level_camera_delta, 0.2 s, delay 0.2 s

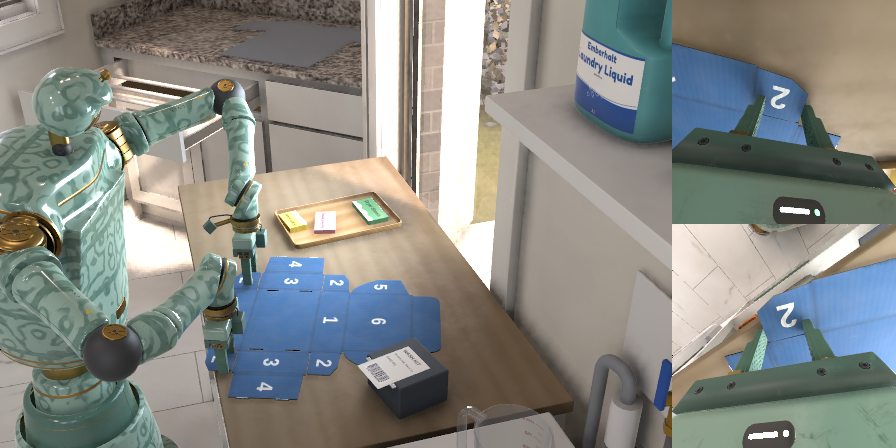R -259 1040 1293, -1 100 5, 10 -5 99, 51. L -240 1039 1607, 0 100 -7, 9 7 99, 51. Base. Camera 1057, -2 49 87, 100 3 0

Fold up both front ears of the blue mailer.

R501463519507500499498 L497463482493501500498 B500500500
